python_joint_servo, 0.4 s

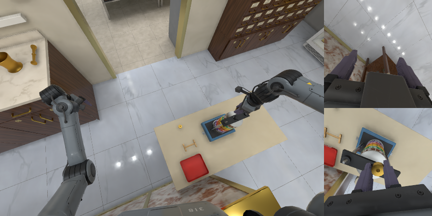R joints 94 72 -118 97 -66 -2 -116, 417 -476 339, 0 0 -100, 77 -64 0, 27. L joints 20 14 9 87 26 -112 16, 508 431 332, 0 0 -100, 81 -58 0, 94. Torso joints 643. Base. Camera 216 -6 1011, 36 -4 -93, -11 -99 0
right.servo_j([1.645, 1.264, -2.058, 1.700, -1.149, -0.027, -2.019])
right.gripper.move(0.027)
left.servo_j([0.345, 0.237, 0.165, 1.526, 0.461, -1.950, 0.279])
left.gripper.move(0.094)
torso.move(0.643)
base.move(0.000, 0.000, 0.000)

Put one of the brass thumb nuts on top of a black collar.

right.servo_j([1.705, 1.371, -2.042, 1.602, -1.233, 0.018, -2.380])
right.gripper.move(0.000)
left.servo_j([0.346, 0.238, 0.164, 1.525, 0.461, -1.950, 0.280])
